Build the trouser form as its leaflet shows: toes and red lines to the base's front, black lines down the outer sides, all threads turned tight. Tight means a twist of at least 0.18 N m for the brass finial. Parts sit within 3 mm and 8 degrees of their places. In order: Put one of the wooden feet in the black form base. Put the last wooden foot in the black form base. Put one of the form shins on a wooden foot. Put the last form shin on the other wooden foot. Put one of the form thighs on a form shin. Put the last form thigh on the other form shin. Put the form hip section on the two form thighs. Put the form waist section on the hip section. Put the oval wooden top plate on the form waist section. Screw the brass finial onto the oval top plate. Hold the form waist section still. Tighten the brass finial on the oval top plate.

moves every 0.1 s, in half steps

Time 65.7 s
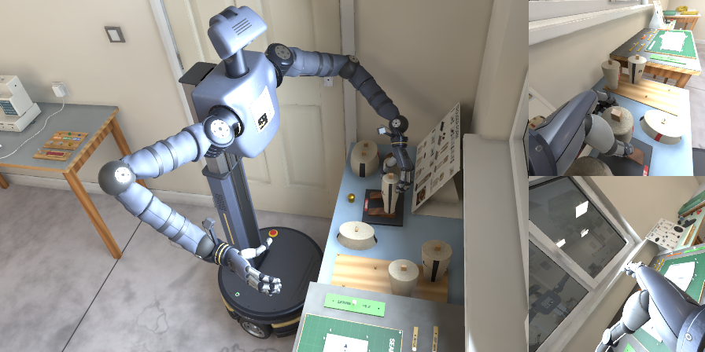C542 R471753443599509512513488402096t515470612i521622614m504623615r487623611l471617592e374694475 L573820571452584474452500588077t515499625i522408626m504407626r487407622l472406608e547748666

R568490539t500508505i500490506m500488507r500488508l501495504 L529436510
R583492544t500505503m500495503r500495503l500496503 L524430501500490500500e511456519
R588498542t500504503i500496503m500496503r500496502l500497502 L505446487499470502500e509450522
R586504539t500504503 L489462477499456502500e510442521
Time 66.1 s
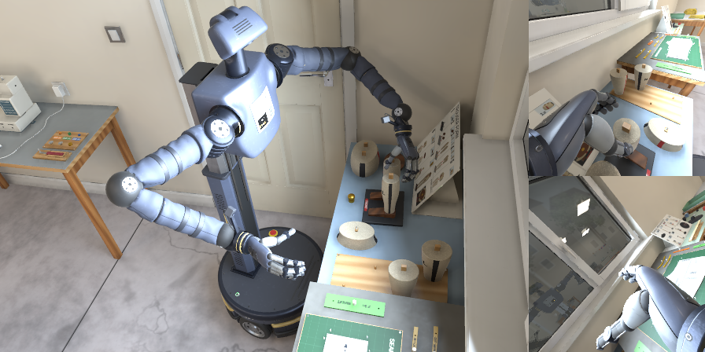C542 R487752451599509512513488402096t515479618i521612620m504613622r487613618l472610598e379701469 L577808570455584469443500582077t515499625i522408626m504407626r487407622l472406608e549740670

R571508529501496503500t500504502i500499500m500499500r500499501l500499501 L486472475499460502500
R554510518499490506500t500509502i500491503m500495501 L485482477499468502500
R542512510498488508500t500499499i500499500m500500501 L483488480498474504500e505482498
R539512511500486509500t500498500i500502500m500501501 L481488479496476503500
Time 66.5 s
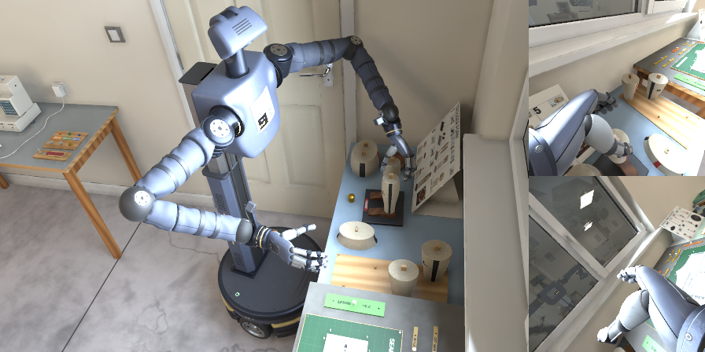C542 R500754455598513518519488403096t515486621i521606623m504609623r487612619l472609599e385708464 L574803565463583458425499566077t515499625i521408626m504407626r487407622l472406608e551731671

R541510512500486509500m500502500 L483488480499476502500
R546514510498480513500 L482488478499470502500e478558509
R555522507495468520500m500500499 L479488471497458501500e469582504
R558526505495460524500 L477490470497450501500e469586491
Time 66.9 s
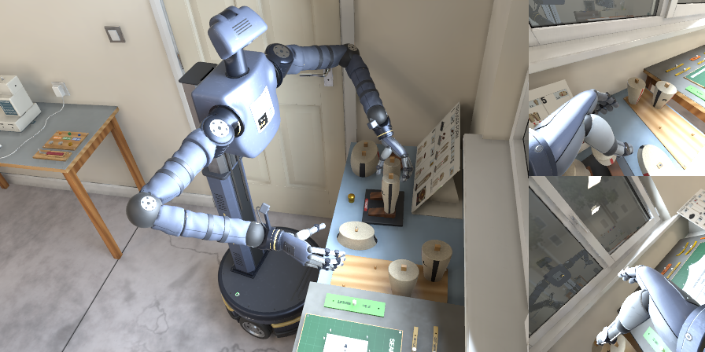C542 R510758458592523533536489407096t515483621i521611622m504611623r487612619l472609599e390712461 L570801560472582450412499547077t515499625i521408626m504407626r487407622l472406608e547742673

R545520500495468520500 L484488478498458499500e480558486
R526514497495480513500 L488494487498472499500
R516512499495486509500 L492496494498482499500
R513510500495488509500 L490498497497484501500
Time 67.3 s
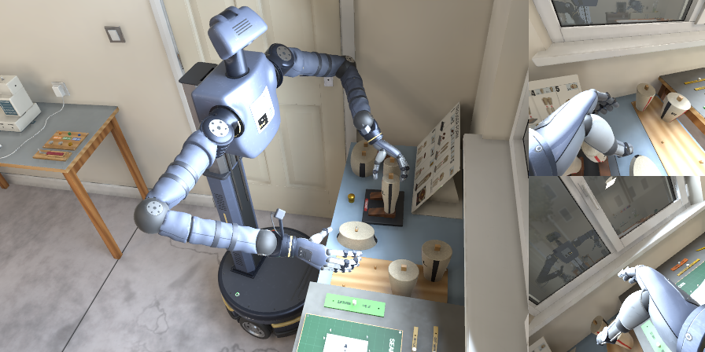C542 R517762459581534548553491416096t515483621i521611622m504611623r487612619l472609599e394715459 L568799556485581444403500525077t515499625i521408626m504407626r487407622l472406608e544751670

R515508501496488507500 L490498497499484502500
R516510499496488507500 L491498495500486500500
R514510498496486507500 L492498494500486500500
R513510500496486507500 L492498494500484500500
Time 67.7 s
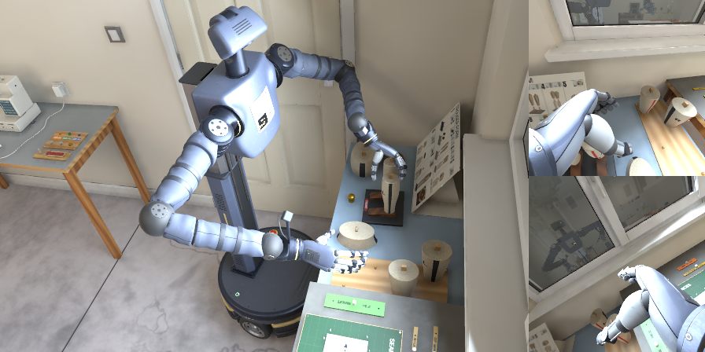C542 R520764459574539555562492422096t515483621i521611622m504611623r487612619l472609599e397717457 L566798556491581442401499514077t515499625i521408626m504407626r487407622l472406608e543755668

R514510498496488507500 L488498496500484500500
R519512498496490507500 L488498501498486499500
R519514498496490507500 L487498504498486499500
R521514499495488506500 L486498506500486500500
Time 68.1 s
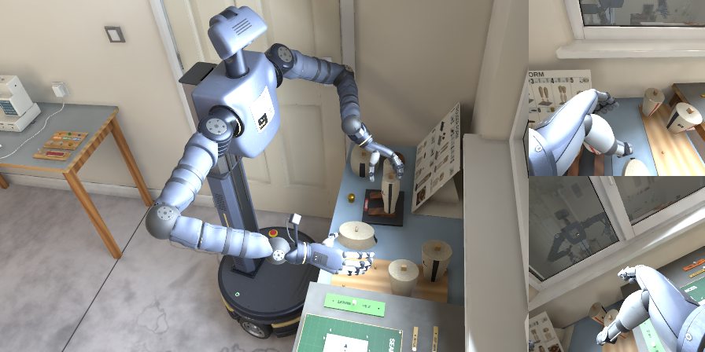C542 R523767459567544559568494427096t515483621i521611622m504611623r487612619l472609599e401719456 L564798555498580441400500503077t515499625i521408626m504407626r487407622l472406608e541759666

R521514499495488506500 L486498506500486500500
R518516500496488507500 L487498504500486500500
R518516500496488507500 L487500504500486500500
R518516500495488506500 L488498505498486499500
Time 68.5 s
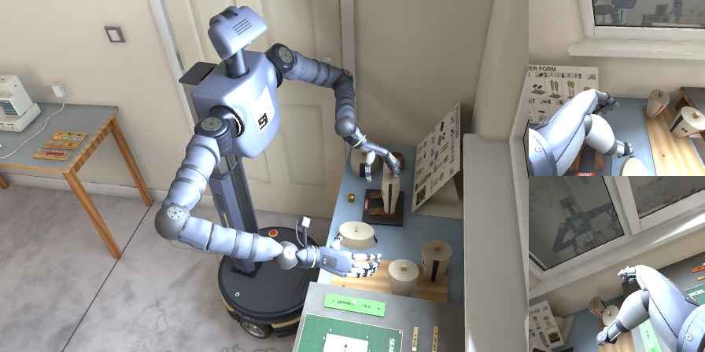C542 R527770459559549564575495434096t515483621i521611622m504611623r487612619l472609599e408717454 L561797557504580441400500492077t515499625i521408626m504407626r487407622l472406608e539762664

R520516501495488506500 L486498506497488501500e497508492
R521516499495490506500 L486498506499486502500
R538530501490478511500 L478500527500472500500
R563554500480460517500e619496491 L459504560498452499500
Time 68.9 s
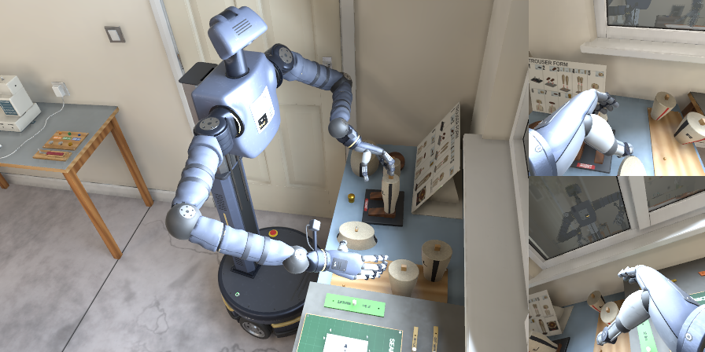C542 R532775459549555567582496443096t515483621i521611622m504611623r487612619l472609599e418716452 L558797560512580441402499479077t515499625i521408626m504407626r487407622l472406608e538765662

R581574503475452519500e650514500 L450508591496438498500
R587590506478456518500e657530517 L451512610496434498500
R578594510484472510500 L454514613496436498500e419550524
R563596516492488503500 L458516611499436497500e390562527
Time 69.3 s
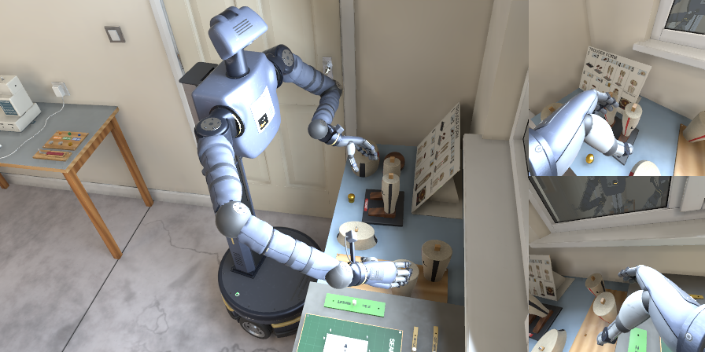C542 R549794460521570569596500471096t515483621i521611622m504611623r487612619l472609599e450722454 L549799581538578450422499438077t515499625i521408626m504407626r487407622l472406608e525775666

R554592525 L458516606499440497500e361564526
R555578537 L462514602499448497500e351550530
R553558542498504499500 L471512588501460498500e368530530
R540534536 L481508564501474498500e407512520
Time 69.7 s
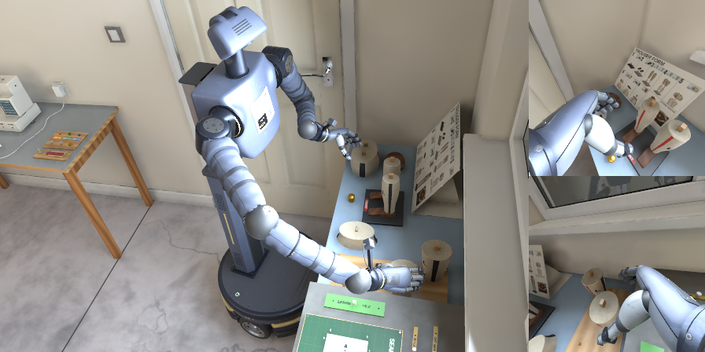C542 R560810468519570569596500473096t515483621i521611622m504611623r487612619l472609599e465735462 L542801603555577467449499414077t515499625i521408626m504407626r487407622l472406608e497785673

R525516522 L488506537501486498500e445504512
L495502515501494498500
hold
hold
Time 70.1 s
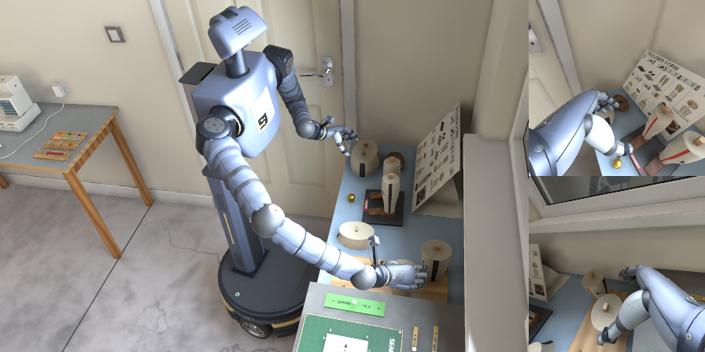C542 R563812470520571568596500472096t515483621i521611622m504611623r487612619l472609599e467737464 L541802608557577471455500411077t515499625i521408626m504407626r487407622l472406608e490785675

hold
hold
hold
hold
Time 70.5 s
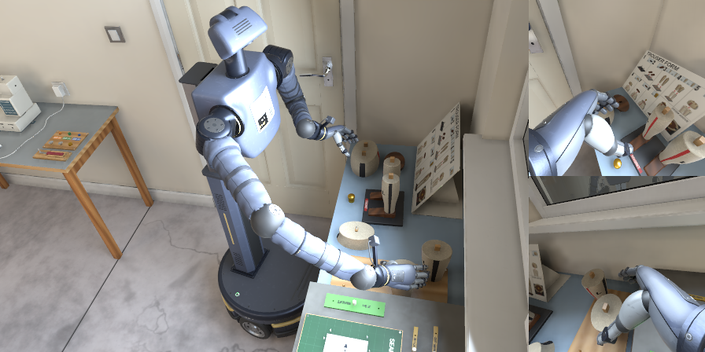C542 R563812470520571568596500471096t515483621i521611622m504611623r487612619l472609599e467737464 L541802608557577471455500411077t515499625i521408626m504407626r487407622l472406608e490785675

R498498499
hold
hold
hold
R500504500 L500504500
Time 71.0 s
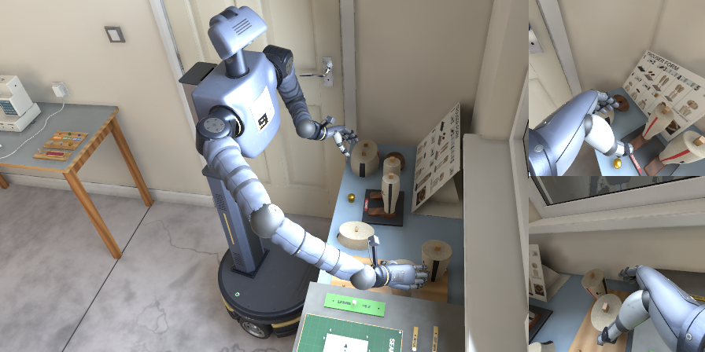C542 R563812470520571568596500471096t515483621i521611622m504611623r487612619l472609599e467737464 L541802608557577471455500411077t515499625i521408626m504407626r487407622l472406608e490785675

R500518500e500518500 L500518500e499518497
R500534500e500534500 L500534500e499536497
R500546500e500546500 L500546500e499546497
R501546498e500546500 L500546500e500544500
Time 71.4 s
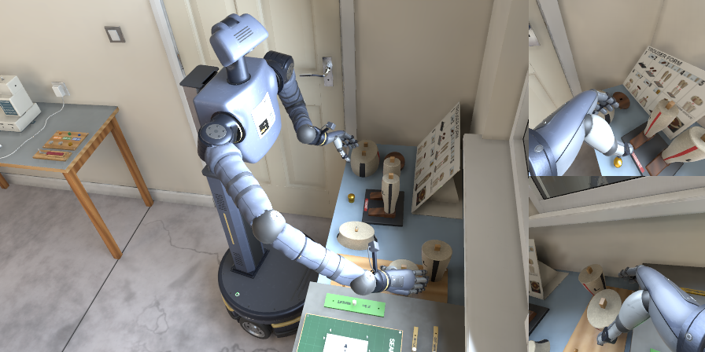C542 R563820470520571568596500471096t515483621i521611622m504611623r487612619l472609599e467743464 L541810607557577471455500411077t515499625i521408626m504407626r487407622l472406608e490791675

R500542500e498542499 L500542500e501544498
R499526502e499528497 L500526500e502534496
Re498510499 Le501514498
hold
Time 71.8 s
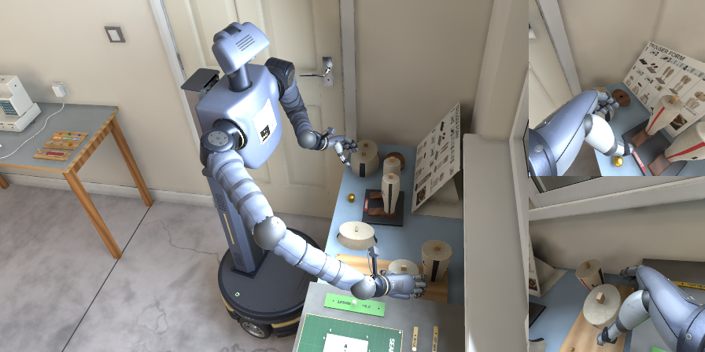C542 R563824470521571568596500471096t515483621i521611622m504611623r487612619l472609599e467749464 L541814607557577471455500411077t515499625i521408626m504407626r487407622l472406608e490798674

hold
hold
hold
R502506505
R504514511
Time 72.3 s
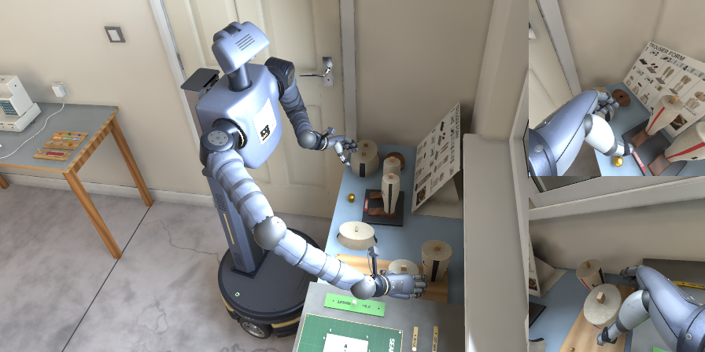C542 R563825471520571568596500471096t515483621i521611622m504611623r487612619l472609599e467750464 L541814607557577471455500411077t515499625i521408626m504407626r487407622l472406608e490798675

R506526523
R511532532
R511534532
R509530527t500504502i500494503m500497502r500495502l500496503
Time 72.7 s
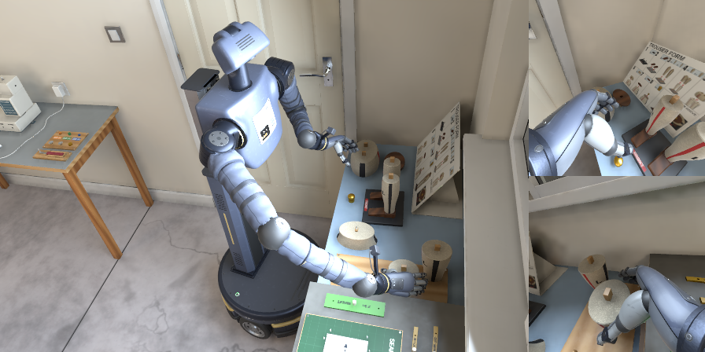C542 R565832477520571568596500472096t515483621i521610622m504611623r487612619l472609599e469754467 L541814607557577471455500411077t515499625i521408626m504407626r487407622l472406608e490798675

R505522521t500513504i500486504m500489503r500488503l500491506
R504514513t500514503i500487503m500489502r500488502l500489506
R503508508t500503501i500503499m500490501r500493501l500492504
Rt500495498r500495500
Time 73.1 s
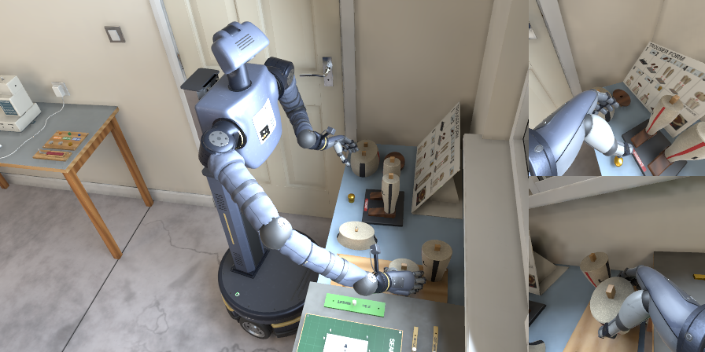C542 R566834479521571568596499471096t515489623i521606624m504599625r488599622l472597606e470756469 L541814607557577471455500411077t515499625i521408626m504407626r487407622l472406608e490798675

Rt500499499i499492501m500499500r500495500l500497501
Rt500515502i499483503m500497500
Rt500527504i500479503m500493500 L499500502
R499498502t500530503i500483502m500493500r500499500
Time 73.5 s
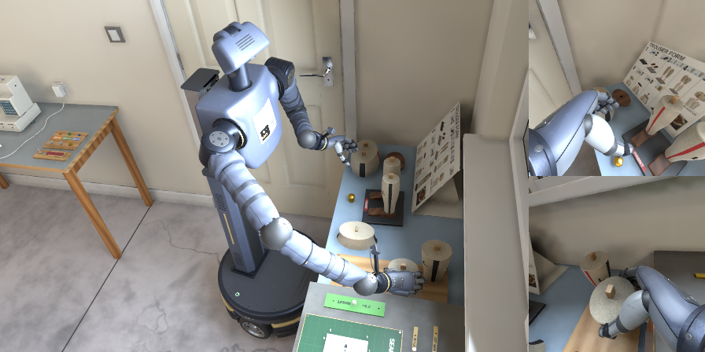C542 R566835479520571568596500471090t515492623i521598625m504596625r488594622l472595607e470757469 L541814608557577471455500411077t515499625i521408626m504407626r487407622l472406608e490798675

Rt500531503i500479501m500487499r500498500l500499501
Rt501532503i499477500r500492500l501493503
R501500498500500500500t501528504i499480501
Rt501526504i500482501m500489500r500497500 L501500498
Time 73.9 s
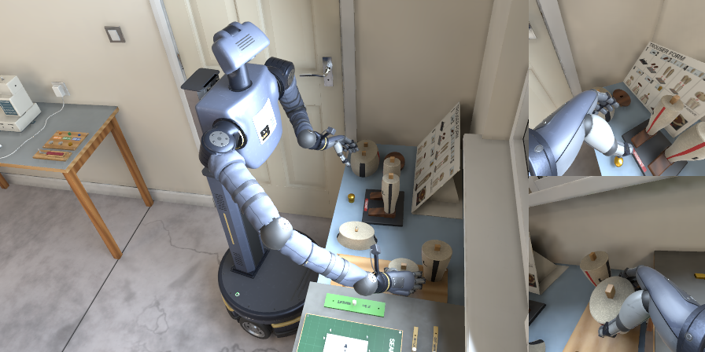C542 R566835479520571568596500472090t516492624i521596625m503596625r487591622l473588609e470756469 L541814608557577471455500411077t515499625i521408626m504407626r487407622l472406608e490798675

R498492499t500523504i500484501m501490500l500499500
R497478501t500528504i500482501m501489500
R500452500t500536503i500478500m501487499
R500422504m501486499
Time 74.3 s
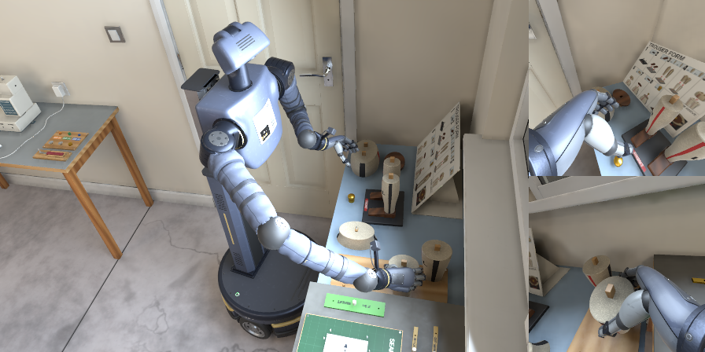C542 R566828480520571568596500471090t516492624i521597624m504597625r487592622l473588609e469753466 L541815607557577471455500411077t515499625i521408626m504407626r487407622l472406608e490798675

R500402513i499477501
R498394530i499476501r501496500
R496398552
R494402573502498501500 L499500502
